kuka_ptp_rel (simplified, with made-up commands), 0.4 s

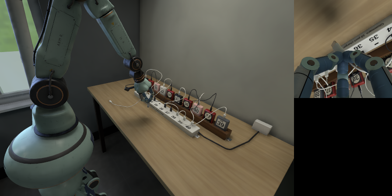R joints 4 14 131 -2 8 -25, 445 -36 144, 38 -4 -92, 85 41 33, 0, tips 0 -8 147, 7 3 147, -6 3 147. Torso joints 314. Base. Camera -3 -620 556, 53 70 -48, 81 -59 3

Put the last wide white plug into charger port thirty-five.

PTP_REL {A1 -4.12, A2 2.61, A3 -1.55, A4 16.47, A5 -10.07, A6 -0.09}
